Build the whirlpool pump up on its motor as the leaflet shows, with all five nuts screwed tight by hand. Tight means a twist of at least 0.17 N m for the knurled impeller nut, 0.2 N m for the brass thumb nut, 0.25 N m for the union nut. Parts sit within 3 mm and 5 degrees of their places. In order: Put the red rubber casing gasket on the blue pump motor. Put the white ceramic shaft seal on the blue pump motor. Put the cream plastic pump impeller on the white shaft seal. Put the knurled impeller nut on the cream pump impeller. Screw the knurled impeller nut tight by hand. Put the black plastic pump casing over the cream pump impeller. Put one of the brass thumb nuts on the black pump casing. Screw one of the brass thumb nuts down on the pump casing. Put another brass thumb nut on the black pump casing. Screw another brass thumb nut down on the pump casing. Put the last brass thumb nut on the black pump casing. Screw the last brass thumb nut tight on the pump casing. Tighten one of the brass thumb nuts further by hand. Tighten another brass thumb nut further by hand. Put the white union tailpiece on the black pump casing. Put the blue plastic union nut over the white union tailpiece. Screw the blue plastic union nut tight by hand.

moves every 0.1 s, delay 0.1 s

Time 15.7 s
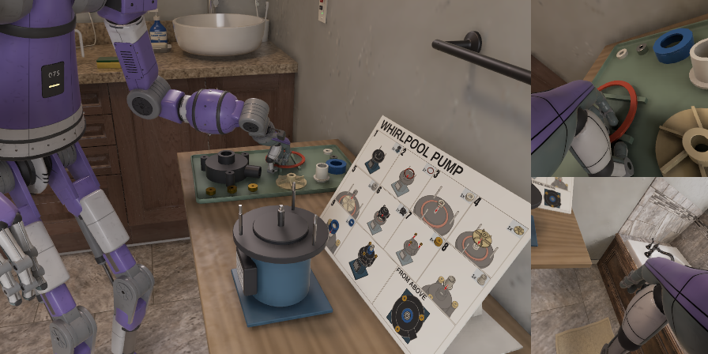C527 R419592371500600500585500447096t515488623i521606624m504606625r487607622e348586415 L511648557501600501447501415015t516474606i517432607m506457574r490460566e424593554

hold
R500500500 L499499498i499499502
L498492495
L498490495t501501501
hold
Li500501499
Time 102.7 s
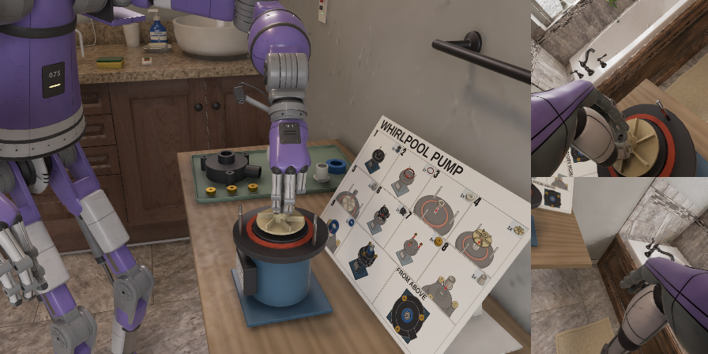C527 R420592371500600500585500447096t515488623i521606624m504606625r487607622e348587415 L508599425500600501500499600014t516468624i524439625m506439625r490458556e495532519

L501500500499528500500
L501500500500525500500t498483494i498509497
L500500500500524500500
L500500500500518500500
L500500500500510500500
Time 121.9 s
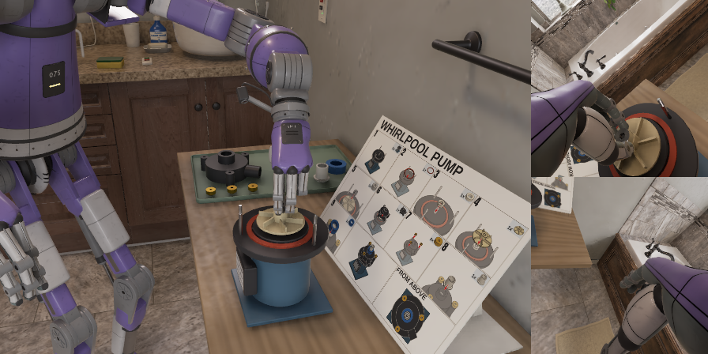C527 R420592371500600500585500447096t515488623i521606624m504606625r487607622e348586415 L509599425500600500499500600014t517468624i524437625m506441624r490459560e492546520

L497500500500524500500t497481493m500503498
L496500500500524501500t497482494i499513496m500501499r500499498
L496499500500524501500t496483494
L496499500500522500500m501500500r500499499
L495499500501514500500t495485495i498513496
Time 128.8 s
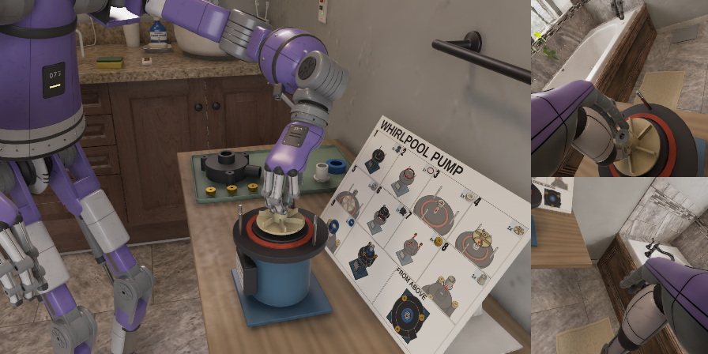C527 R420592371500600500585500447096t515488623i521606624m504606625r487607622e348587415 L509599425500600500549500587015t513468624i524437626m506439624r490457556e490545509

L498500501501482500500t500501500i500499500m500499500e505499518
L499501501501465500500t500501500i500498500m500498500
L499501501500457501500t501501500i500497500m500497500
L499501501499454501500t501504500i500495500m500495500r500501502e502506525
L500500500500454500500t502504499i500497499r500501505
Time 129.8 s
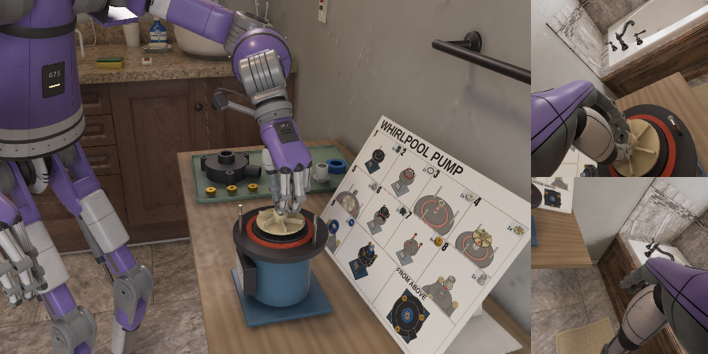C527 R419592371500600500585500447096t515488623i521606624m504606625r487607622e348587415 L508598425500600500455500589018t514470625i524437625m506437625r490460566e491548522

L500500500500508500500t502482494i499508498m500507497r500500497
L500500500500516500500t502477491i499511496m500509496
L501500499500522500500t502477491i498511496m500509496r500500497
L500500499500523500500t501479493m500508497r500500497
L499500499500523500500t499477492i498512496
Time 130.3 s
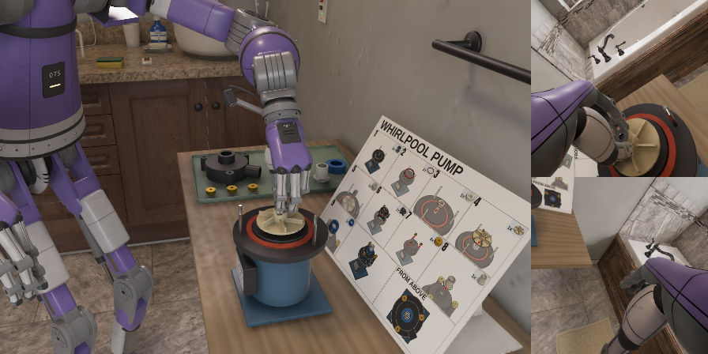C527 R420592371500600500585500447096t515488623i521606624m504606625r487607622e348587415 L508599425500600500476500597014t518468624i524438625m506440624r490460562e492547522

L499500499500524500500r500499497
L498500499500525501500t495479492r500499497
L498500499500524501500t493480493i498512496m500505498
L497500499500524500500t493482493i498512496m500503498r500499498
L496500500500524500500t497483494i499511497m500501499r500499498
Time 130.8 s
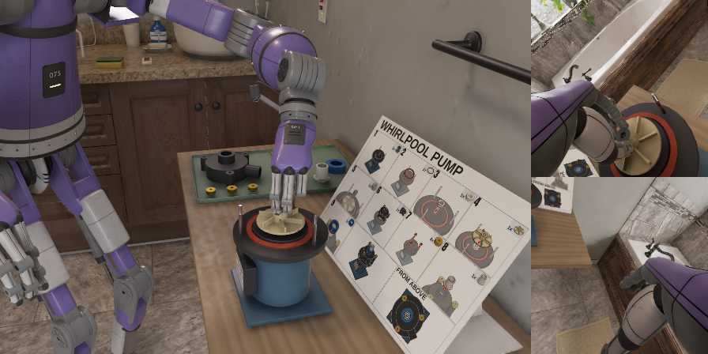C527 R420592371500600500585500447096t515488623i521606624m504606625r487607622e348587415 L509599425500600500517500599013t517467624i524436625m506442623r490459558e491546518

L496500500500524500500t496484495
L495499500501524501500i498513496m501500500r500499499
L495499500501517501500i497514496m501501500
Lt501488496i498511497m501500501
Lt501489496i499510497m501498501
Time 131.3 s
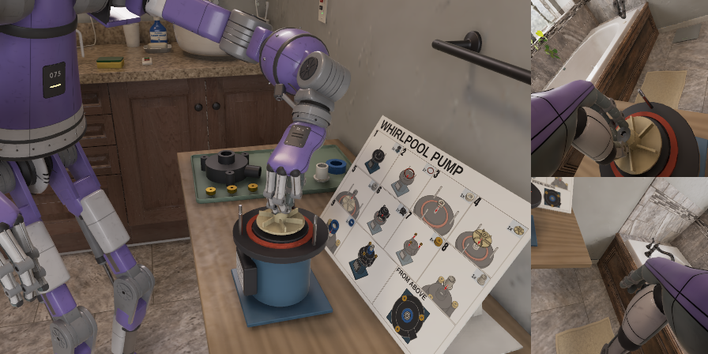C527 R420592370500600500585500447096t515488623i521606624m504606625r487607622e348587415 L509599424500600499549500587010t512465624i524435626m506444623r490457556e490545509

Lt501490497m501497501
Lt500493498i499508498
Lt500497499i499503499m500499500
L495500501501498500500t500500499i500499500
L497501501501484500500t501500499i500498500
L498501501501467500500t501500500i500497500m500500499
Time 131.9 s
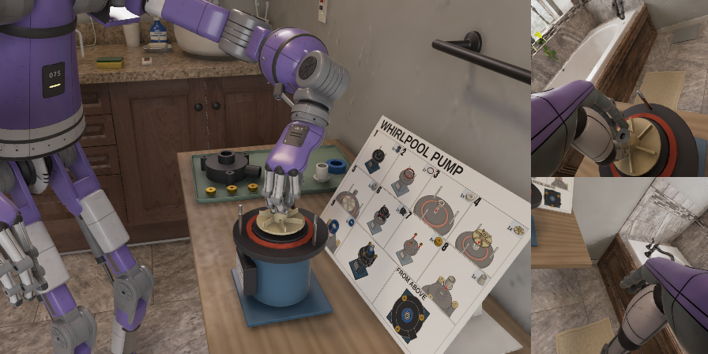C527 R420592371500600500585500447096t515488623i521606624m504606625r487607622e348587415 L509598424500600500548500588014t511468624i524436626m506441624r490457556e490545509

L498500502500457501500t501500500i500497500m500498500
L498500501500454501500t502504500i500495500m500494500r500500501e505497527
L498500501500454500500t504505500i500498500m500493501r500501505
L499500500500456500500t504500501i500503500m501496502r500503510
L500500500499469500500t502496501i500509500m501497502
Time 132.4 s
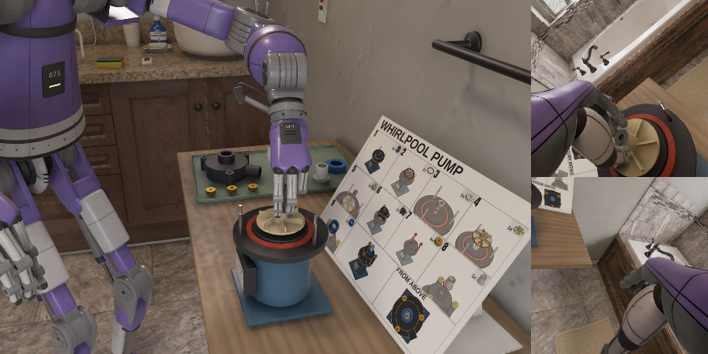C527 R419592371500600500585500447096t515488623i521606624m504606625r487607622e348586415 L508599425500600501481499598024t513472624i524430626m506435624r490458558e492545521

L501500499499485500500t500493500i500512499m500499500r500501505
Li500507500
Lt500496499i499502499m500503499
L500500500500507500500t502482494i498507497m500509497r500500498
L500500500500515500500t503470488i497513495m500514495r500500497
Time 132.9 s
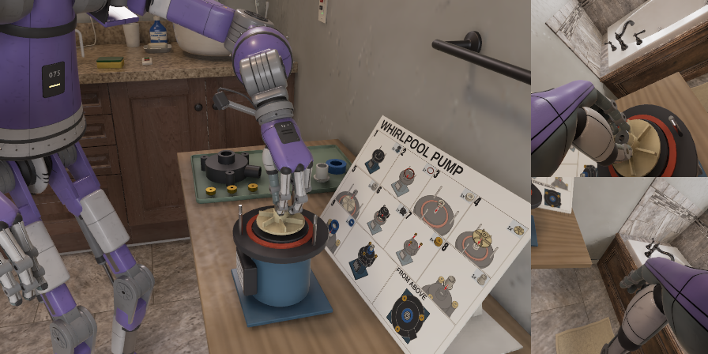C527 R420592371500600500585500447096t515488623i521606624m504606625r487607622e348586415 L508598425500600500455500589019t515470625i524439626m506433625r490460566e491547521

L501500500500521500500t504465484i497517493m499514494
L501500500500523500500r500500497
L500500499500523500500i497518493r500500497
L500500499499524500500i497519492
L499499499499524500500t499468485r500499497
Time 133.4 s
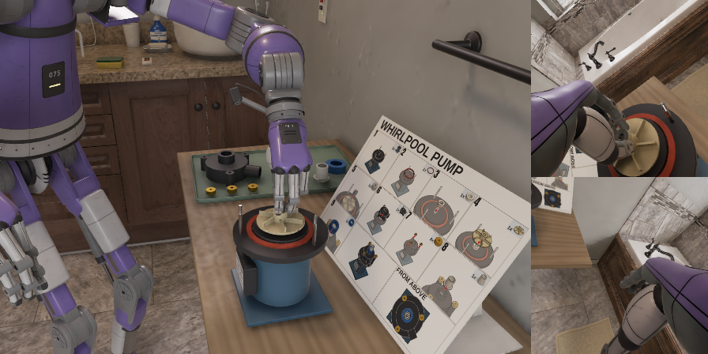C527 R420592371500600500585500447096t515488623i521606624m504606625r487607622e348586415 L508599425500600500487499599013t519467624i524438626m505440623r490460562e492545521

L499499499500524500500
L498499499500524500500t494469486m501509496r500499497
L498499499500524500500
L497499499500524500500t490471486m501507496r500499498
L497499499500524500500t488472487m501506497
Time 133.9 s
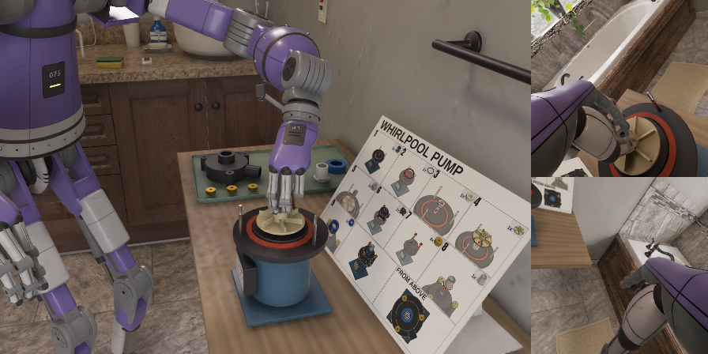C527 R420592371500600500585500447096t515488623i521606624m504606625r487607622e348586415 L509599425500600500527500596010t525465623i525437626m504442623r490459558e491545516

L496499499500519500500t487473487r500499499
hold
L495499500t489474488m501504498r500499499
Lm502503498
Lt494476490i496520493m501503498
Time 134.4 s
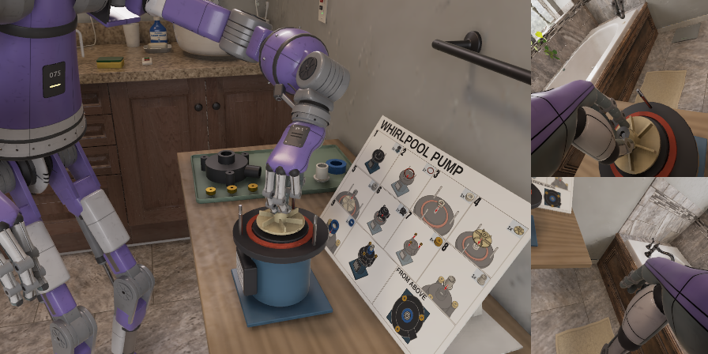C527 R420592371500600500585500447096t515488623i521606624m504606625r487607622e348586415 L509599425501600499549500587010t521465624i525436626m504444623r490457556e490545509

Lt495489496i498509497m501501499
Lt501500500i499500500m499500500
Lt500501500i500499500m500499500
L495499500501501501500t500501500i500498500m500498500
Lt499501500i501498500m500498500
Lt500502500i500496500m500497500
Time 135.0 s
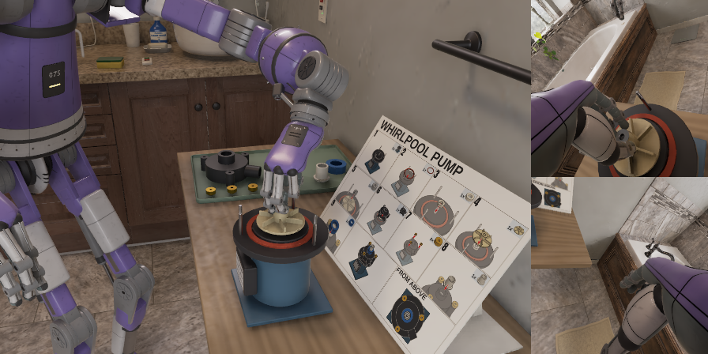C527 R420592371500600500585500447096t515488623i521606624m504606625r487607622e348586415 L508598425500600500549500587017t521469624i525434626m504441623r490457556e490545509

Lt497505500m501492501r500502505
Lt495506500i499499500m502490502r500501505
Lt495504500r500501505
Lt497501500i499501499m501498501r500501505
L501493501r500501505
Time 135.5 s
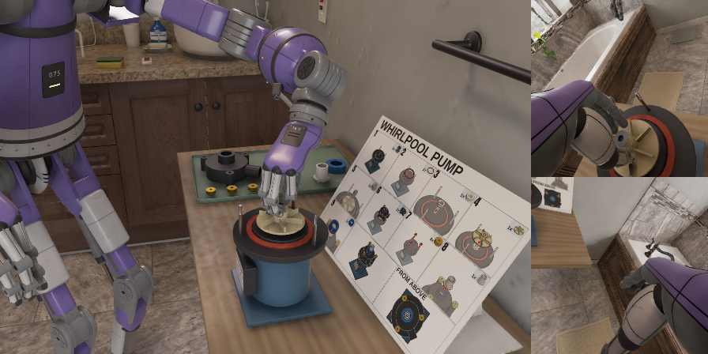C527 R420592371500600500585500447096t515488623i521606624m504606625r487607622e348586415 L508598425500600500550500587029t516475624i524431626m506431625r490458561e490545509

L501483501r500501504e505489503
L497476503
L493476508
L487478516
L481478524
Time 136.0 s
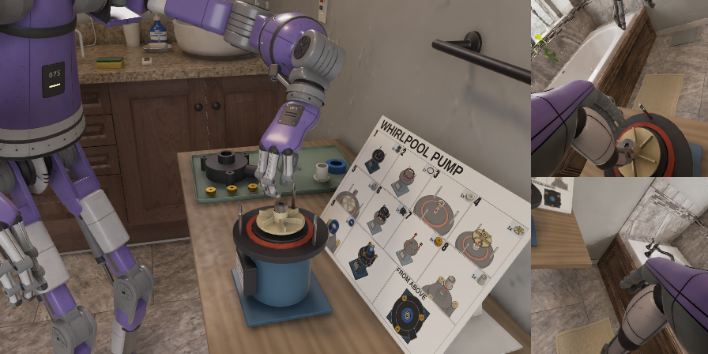C527 R420592371500600500585500447096t515488623i521606624m504606625r487607622e348586415 L506589427500600500549500587028t516475624i524432625m506432625r490460566e492541513

L480483525
L484491520
L490497511
L496500504
hold
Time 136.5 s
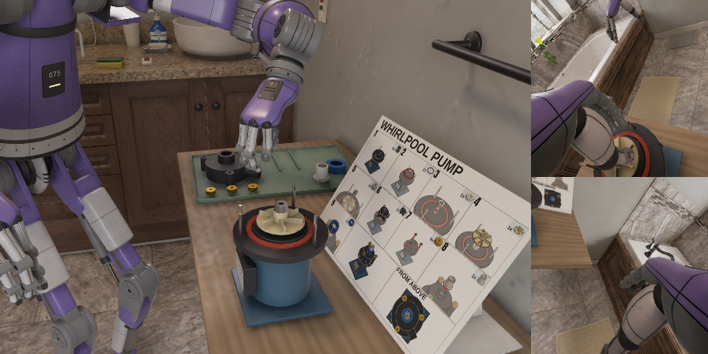C527 R420592371500600500585500447096t515488623i521606624m504606625r487607622e348587415 L498583436500600500549500587028t516475624i524432625m506432625r490460566e494540526

hold
hold
B501497502
B505491506
B509482511
B513474515
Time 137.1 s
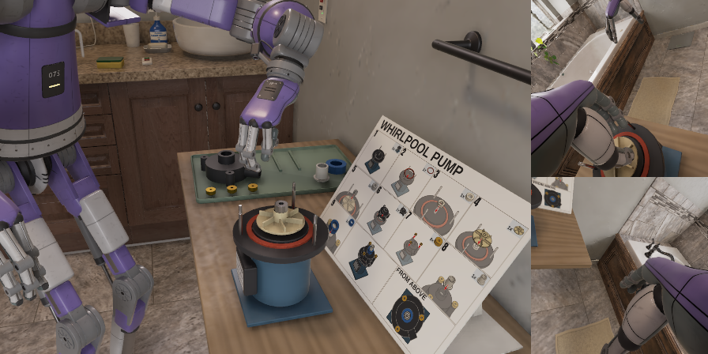C527 R420592370500600500585500447096t515488623i521606624m504606625r487607622e348587413 L498583436500600500549500587028t516475624i524432625m506432625r490460566e494540526

B514470518
B515468520
B515469520
B513474517
B509481511
